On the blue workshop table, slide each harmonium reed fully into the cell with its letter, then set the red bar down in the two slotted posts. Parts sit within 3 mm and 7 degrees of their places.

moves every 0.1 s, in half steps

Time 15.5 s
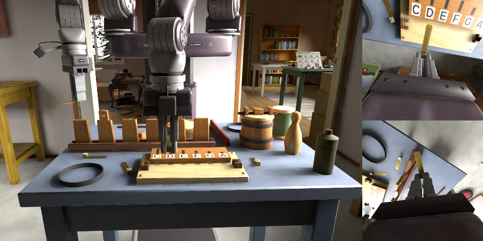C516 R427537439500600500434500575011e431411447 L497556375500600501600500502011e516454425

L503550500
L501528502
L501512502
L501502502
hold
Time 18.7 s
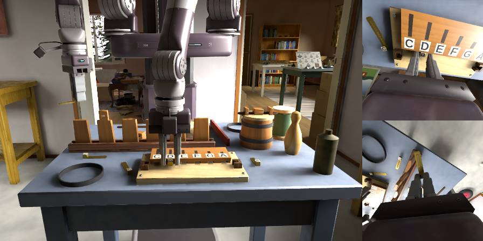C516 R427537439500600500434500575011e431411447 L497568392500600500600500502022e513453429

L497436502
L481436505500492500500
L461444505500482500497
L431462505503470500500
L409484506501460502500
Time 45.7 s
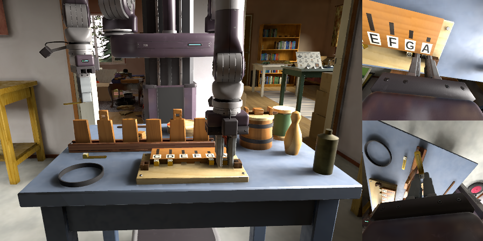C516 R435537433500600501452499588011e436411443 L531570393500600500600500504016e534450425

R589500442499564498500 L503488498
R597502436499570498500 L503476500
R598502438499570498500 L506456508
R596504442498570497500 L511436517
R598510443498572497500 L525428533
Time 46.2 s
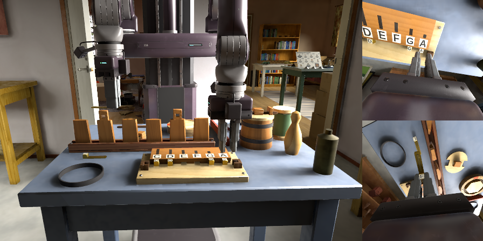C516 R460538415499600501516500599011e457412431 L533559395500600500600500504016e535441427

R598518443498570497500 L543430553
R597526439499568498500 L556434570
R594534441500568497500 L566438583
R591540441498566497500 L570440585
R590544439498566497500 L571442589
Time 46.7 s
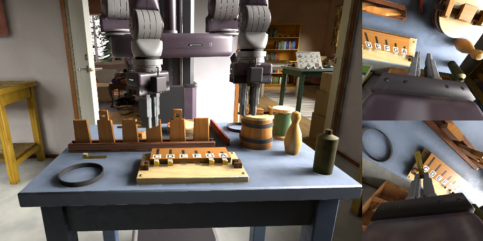C516 R486547398499600501573500569011e474424425 L550541415499600499600501504016e546420439

R588546440499566498500 L572452591
R586544442499566498500 L573464593
R585542443498564497500 L576478596
R580542447498560497500 L580490598
R563534457498548497500 L579498601
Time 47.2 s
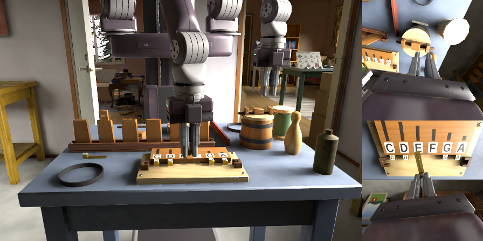C516 R509560382499600501599500516011e487446421 L571535440499600499600501504016e562409454

R544524469498536497500 L579502601
R525514481497520500500 L580504602502500496500
R508506491497508500500 L579508603
R500502497499504498500 L576516600
L576522596
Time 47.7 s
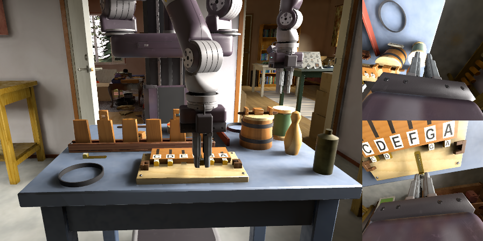C516 R514563378500600500600500502011e489455420 L592538466500600500600500504016e584410468

L574532587
L567540577
L553538563
L540532545
L525518526
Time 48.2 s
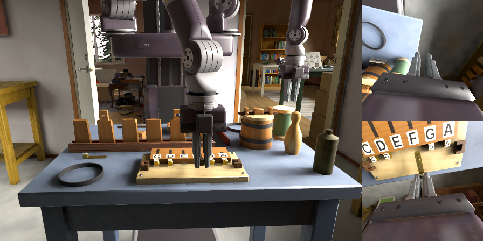C516 R514563378500600500600500502011e489455420 L606549483499600499600501504016e599421484

L513506513
L506500505e469508509
Le471506505
Le472506503
Le475506504
Le475506504
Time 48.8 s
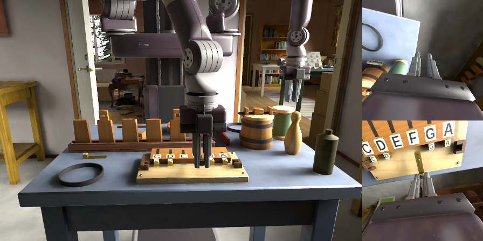C516 R514563378500600500600500502011e489455420 L607550484500600500600500504016e598423486

Le475506504
R496498501 Le475506504
Le476506505
R496498501 Le476506505
Le476506505
Le476506505
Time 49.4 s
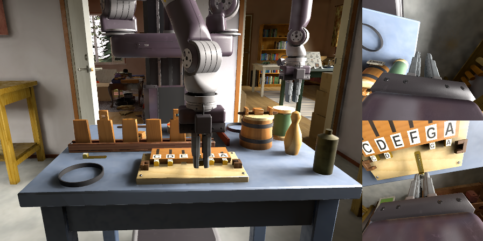C516 R513563378500600500600500502011e489455420 L607550484500600500600500504016e598423486

Le476506505
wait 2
R498504501
R497514502
R496522505
R498526507
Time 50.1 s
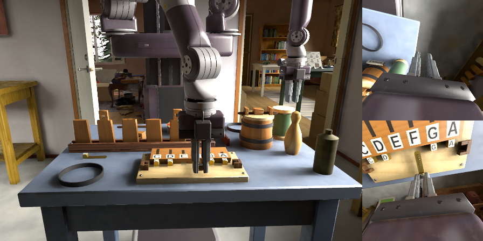C516 R513567379500600500600500502011e489458420 L607550484500600500600500504016e598423486

R497520512
R497508520
R498500527
R498498534
R496498541
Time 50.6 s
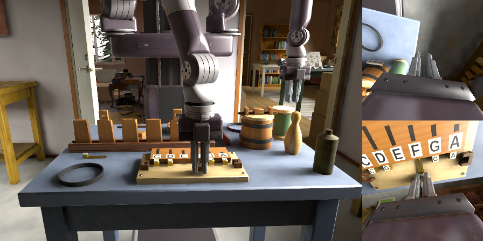C516 R513569384500600499600500502011e490457421 L607550483500600500600500504016e598423486

R495500546 L498498504
R497500545
R496500541
R497498532
R497500522
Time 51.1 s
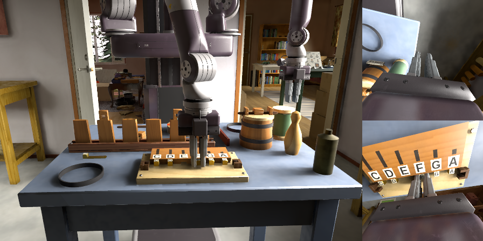C516 R513569392500600499600500502011e492452424 L607550483500600500600500504016e598423486

hold
hold
hold
R497498510503500500511
R498498501
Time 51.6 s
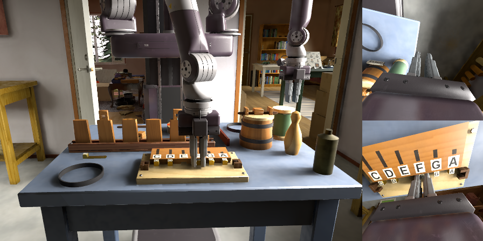C516 R513569392500600499600500502011e493452424 L607550484500600500600500504016e599423486

hold
R498496501
R498486501
R497474500502502499500
R488460501501506502500
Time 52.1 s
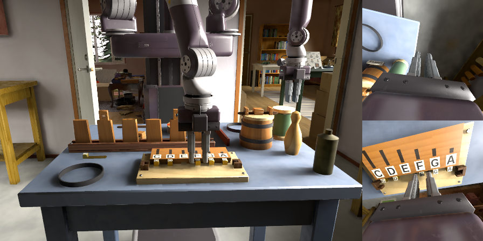C516 R512565392500600500600500501022e492450424 L607550484500600500600500504016e598423486

R474450505501514502500
R446454508501528504500
R418466515502544506500
R395482517503558508500
R377494521503566510500
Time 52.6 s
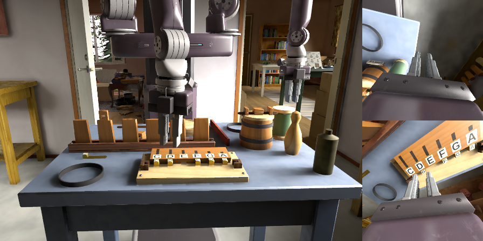C516 R492557395495600502593505463022e483438422 L607550484500600500600500504016e598423486

R370498521506568511500
R371498523507570510500
R374502523507570510500
R373504524509570508500
R373504524510570507500
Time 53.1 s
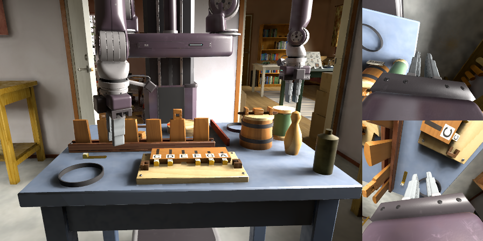C516 R458557402493599514550516415022e461435417 L607550484500600500600500504016e599423486

R375508525510568507500
R388512528509562506500
R405516530508552504500
R433516531505536504500
R460514530504522502500
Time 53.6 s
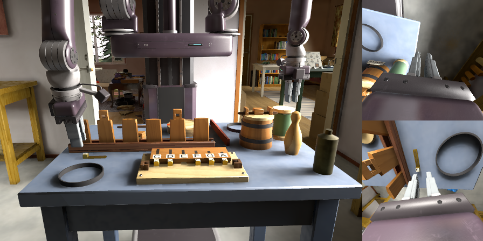C516 R434561410500597524505523403022e439438416 L607550484500600500600500504016e599423486

R483508523
R494502515
hold
hold
hold
hold
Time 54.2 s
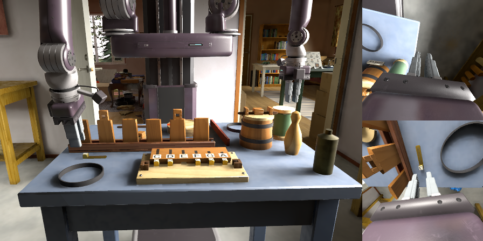C516 R432561412500597524503524403022e436439417 L607550484500600500600500504016e598423486

hold
R500504503
R499510506
R502518509
R501524512
R501528512
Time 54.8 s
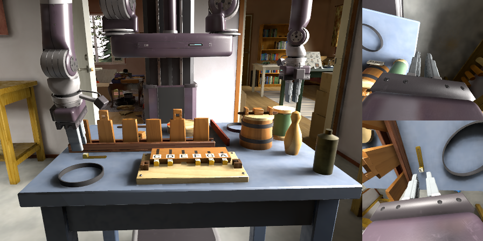C516 R433565414500597524503524403022e436442416 L607550484500600500600500504016e598423486

R500526510
R499522508
R499520508
R499514506
R498508504
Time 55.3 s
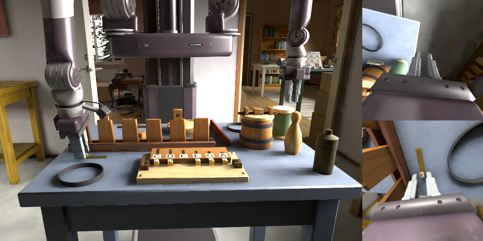C516 R433572416500597524503524403022e436448415 L607550484500600500600500504016e598423486

hold
R498500501
R498498501500500500478
hold
hold
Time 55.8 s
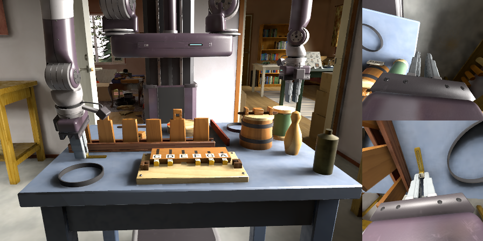C516 R433572415500597524503524403011e436448415 L607550484500600500600500504016e598423486

R500502503
hold
hold
R501494494
R501486484
R505472471498496501500
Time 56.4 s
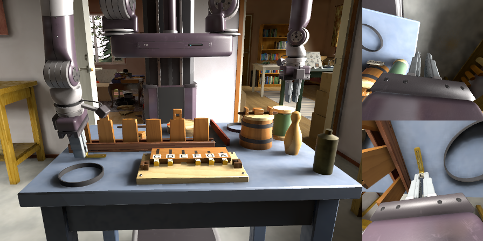C516 R433570413499597524503524403011e436447415 L607550484500600500600500504016e598423486

R515462461497492500500
R536464458497478500500
R559472455494462499500
R580480454492450496500
R596488457491440494500
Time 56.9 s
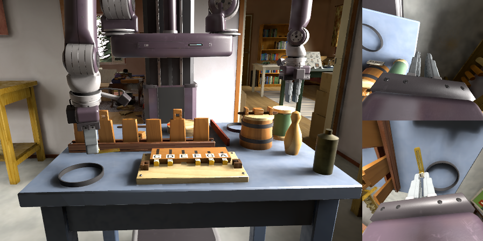C516 R448562400493598518535519408011e449441414 L607550484500600500600500504016e598423486

R602490460491436494500
R604492458491434494500
R602494460491434492500
R604496458493434490500
R606498457494434489500
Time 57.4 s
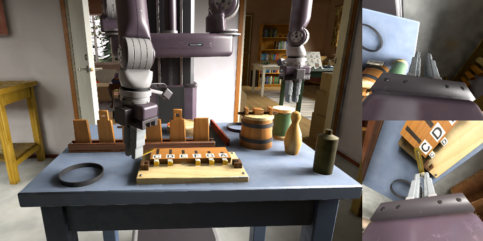C516 R477561388491599505584510447011e471442416 L607550484500600500600500504016e598423486

R605500460496434488500
R602500462496436488500
R595500466497440490500
R575502473498452491500
R551504481498466494500
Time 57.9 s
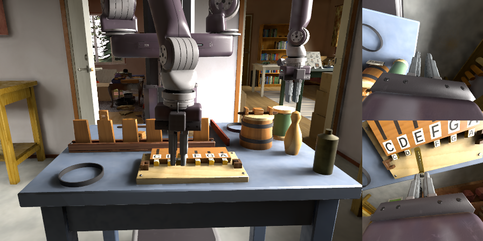C516 R502562378498600501600502497011e483451418 L607550484500600500600500504016e598423486

R527504489499482496500
R509504496500494497500
R500502500499498498500
hold
hold
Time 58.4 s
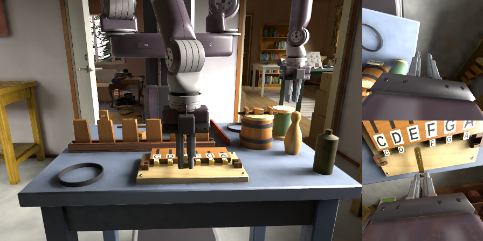C516 R505563377500600500600500503011e484453418 L607550484500600500600500504016e598423486

hold
hold
R497506500
R496514501
R496520505
R497522510
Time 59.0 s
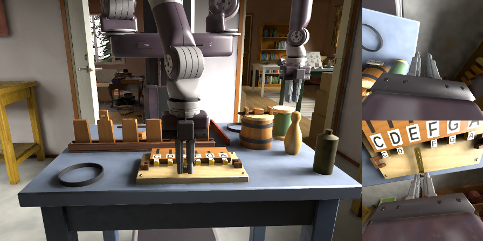C516 R504566377500600500600500502011e484456418 L607550484500600500600500504016e598423486

R499516516
R497506522
R496500531
R496500538
R495500546
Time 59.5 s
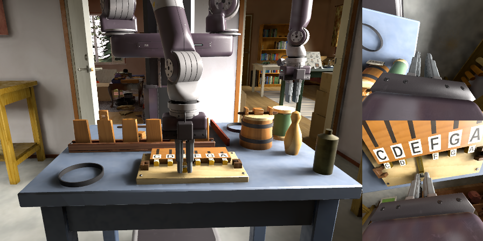C516 R504568383500600499600500502011e485454420 L607550484500600500600500504016e598423486

R496500551
R495500549
R496500544
R497500535
R497500525
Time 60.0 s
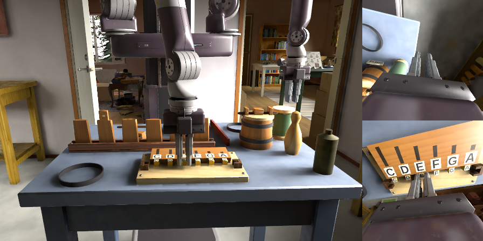C516 R504568392500600498600500503011e487449422 L607550484500600500600500504016e598423486

hold
R496500518
hold
hold
R497500510506500501510
R497498502
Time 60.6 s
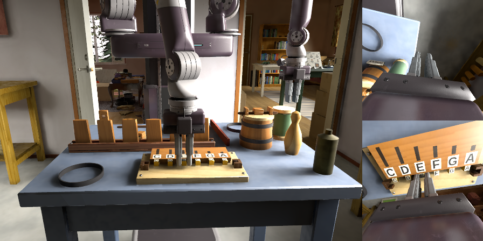C516 R504568392499600499600501503021e488450422 L607550484500600500600500504016e599423486

R499496496
R499496496
R499490498
R500476503500496500500
R505456516499480498500
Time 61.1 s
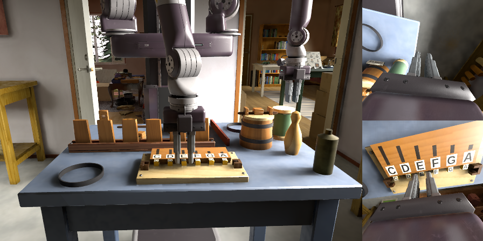C516 R504566392500600500600500504021e487448422 L607550484500600500600500504016e598423486

R511442532500460500500
R522434549500434500500
R531434564500412500507
R534438575501400502500
R535444576501394502500
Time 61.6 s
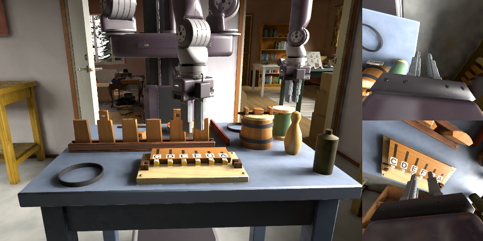C516 R511549405500600500576500565028e491430432 L607550484500600500600500504016e598423486

R535458579501392502500
R536472581501392502500
R535486579500392500500
R535496579500392500500
R537500578501392502500
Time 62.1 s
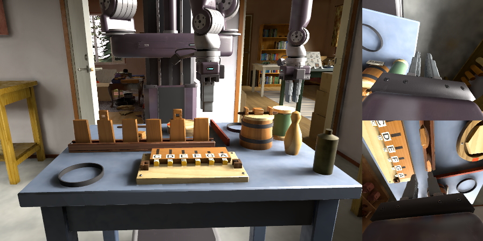C516 R522542426500600499483501599028e499422446 L607550484500600500600500504016e598423486

R538502579501392502500
R536512581500394500500
R535522579502394499500
R534532577502396499500
R532540571500402500500
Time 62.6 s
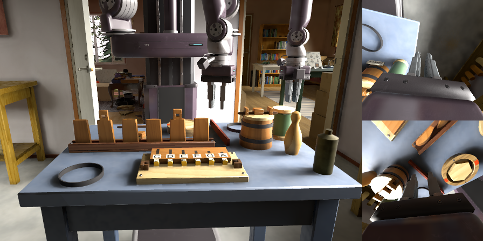C516 R532547447499600500407500537028e509425459 L607550484500600500600500504016e598423486

R526536558500420500500
R518528544502440499500
R512518526500464497500
R504508512500484497500
R501500504502494499500
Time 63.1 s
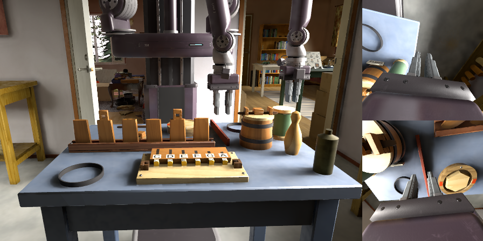C516 R537554457500600500401500489028e515431465 L607550484500600500600500504016e598423486

hold
hold
hold
hold
R497510500
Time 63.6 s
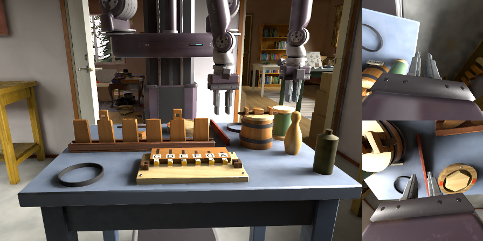C516 R537554457500600500401500489028e515431465 L607550484500600500600500504016e598423486

R496522498
R494538495
R494552495
R495554496
R494546499
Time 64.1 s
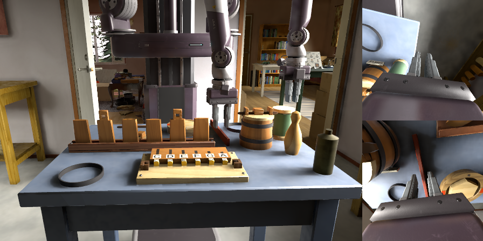C516 R536567456500600500401500489028e518441463 L607550484500600500600500504016e598423486

R496532501499502498500
R497516500
R498506501
hold
hold
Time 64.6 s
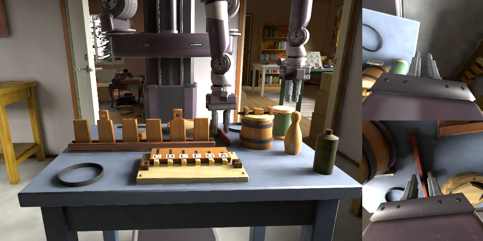C516 R536570456500600500401500489028e519446463 L607550484500600500600500504016e598423486

R499498498500500500472
hold
R498498501
hold
hold
hold
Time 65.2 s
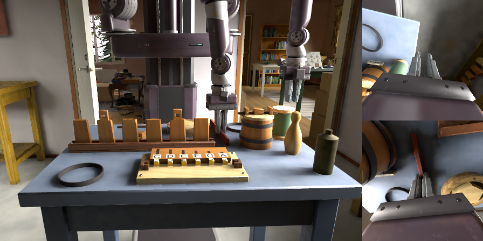C516 R536570456500600500401500489008e519446463 L607550484500600500600500504016e598423486

R497488500
R497474500
R498454501
R498438501
R498424501
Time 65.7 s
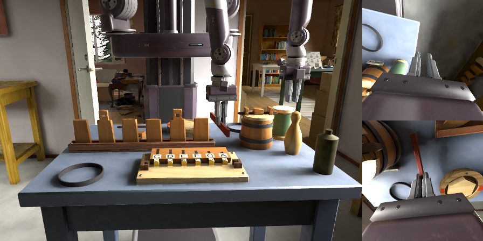C516 R536561456500600500401500489008e516437464 L607550484500600500600500504016e598423486

R499418498
R494420492501506502500
R488428481501514502500
R477444460500528500500
R466462435500546500500
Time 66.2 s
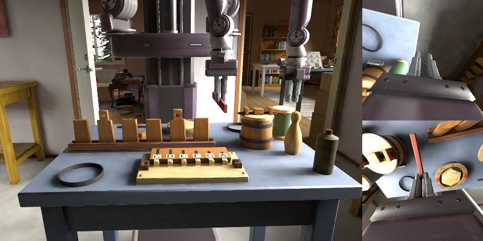C516 R534541452501600500400501501008e508420463 L607550484500600500600500504016e598423486

R456478413501562502500
R448488399500570503500
R446492396498574501500
R446494396498576501500
R447506397498574501500
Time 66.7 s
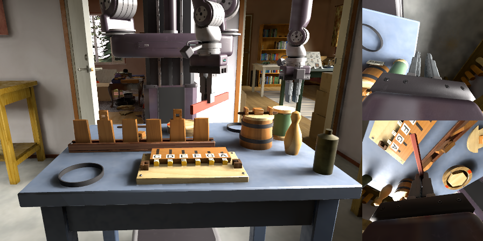C516 R520537426500600501422500562008e496418447 L607550484500600500600500504016e598423486

R448522402498570501500
R451542409498566501500
R455558414497562500500
R458564419497558500500
R461564426497554500500
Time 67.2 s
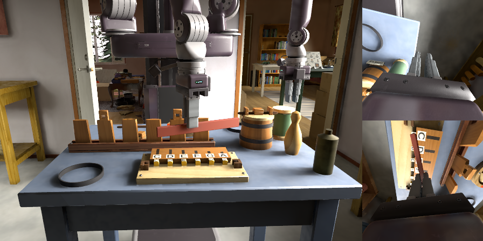C516 R508550401500600501472499596008e489432430 L607550484500600500600500504016e598423486

R468556441497544500500
R476542458499530498500
R485524477499518498500
R493510490498508501500
R498502497498502501500
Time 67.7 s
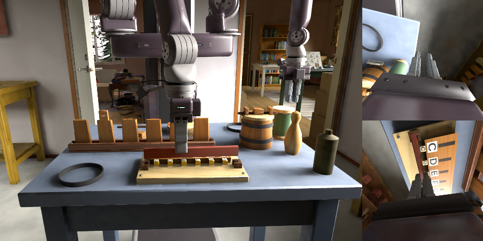C516 R502560391500600500497500600008e485443423 L607550484500600500600500504016e598423486

hold
hold
hold
hold
R500504503502500499500
R501508502502500496500
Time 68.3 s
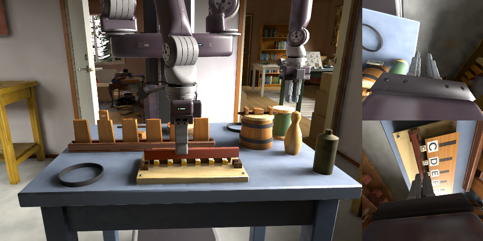C516 R503561391500600501497499600008e485443423 L607550484500600500600500504016e598423486

R501510502501500494500
R500508500500500493500
R496508501501500494500
R494506502500500497500
R491506502500500497500
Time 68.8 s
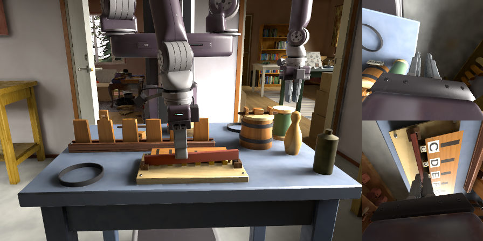C516 R502563391505600501497499600008e484446422 L607550484500600500600500504016e598423486

R490504500
R493504500498500501500
R494506502499500506500
R497510502499500506500
R497510502499500506500
